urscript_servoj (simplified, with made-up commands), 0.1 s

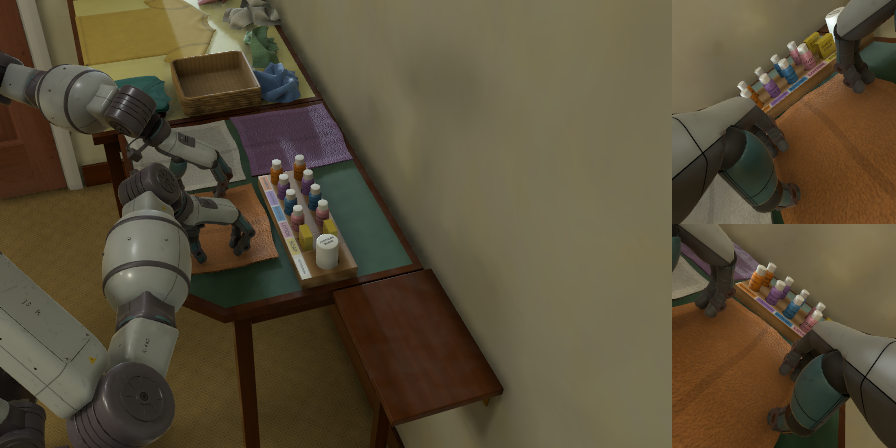R joints 62 39 -74 126 13 -84 70, 546 -19 34, 3 0 -100, 99 15 3, 52, tips 21 21 153, 30 94 155, 6 94 154. L joints 33 46 -38 129 17 -75 46, 548 167 32, 2 -1 -100, -99 14 -2, 52, tips 21 -22 153, 30 -94 154, 6 -94 154. Torso joints 490. Base. Camera 379 -1128 1134, 26 68 -68, 94 -33 3
right: servoj([1.0765, 0.6775, -1.2881, 2.2020, 0.2215, -1.4636, 1.2234])
right: rq_move(143)
right: set_thumb([0.021, 0.021, 0.153])
right: set_index([0.030, 0.094, 0.155])
right: set_middle([0.006, 0.094, 0.154])
left: servoj([0.5786, 0.8110, -0.6640, 2.2576, 0.2975, -1.3055, 0.8083])
left: rq_move(145)
left: set_thumb([0.021, -0.022, 0.153])
left: set_index([0.030, -0.094, 0.154])
left: set_middle([0.006, -0.094, 0.154])
set_torso([0.490])
set_base([0.000, 0.000, 0.0000])

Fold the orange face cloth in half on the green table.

right: servoj([1.0735, 0.6772, -1.2893, 2.1983, 0.2179, -1.4595, 1.2234])
right: rq_move(144)
left: servoj([0.5760, 0.8099, -0.6652, 2.2538, 0.2940, -1.3010, 0.8081])
left: rq_move(144)
set_base([0.000, 0.000, -0.0001])
